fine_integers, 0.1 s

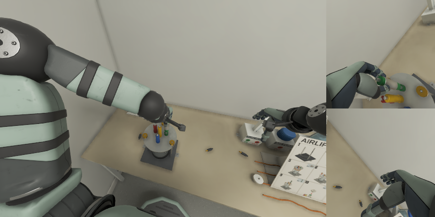R 455 -248 360, 1 0 -100, 100 0 1, 81, tips 13 -10 103, 18 89 104, 3 90 105, -11 90 102. L 438 91 287, 0 1 -100, -100 1 0, 16, tips 12 -25 104, 20 -55 105, 5 -54 105, -8 -36 47. Base. Camera 131 21 717, 66 19 -73, 28 -96 0
45532,-24845,36046,22174,22186,154,8060,1254,-1036,10329,1775,8900,10427,331,8963,10528,-1055,8991,10217,43812,9145,28682,-22051,22321,133,1624,1187,-2546,10416,1962,-5462,10512,476,-5398,10470,-821,-3565,4726,0,0,0

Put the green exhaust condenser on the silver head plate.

45492,-24842,36062,22167,22180,145,8060,1251,-1032,10330,1776,8897,10428,329,8961,10529,-1056,8988,10219,43771,9237,28231,-22058,22322,119,139,1254,-3657,10112,1873,-4832,10334,467,-4856,10256,-820,-3573,4728,17,6,-2
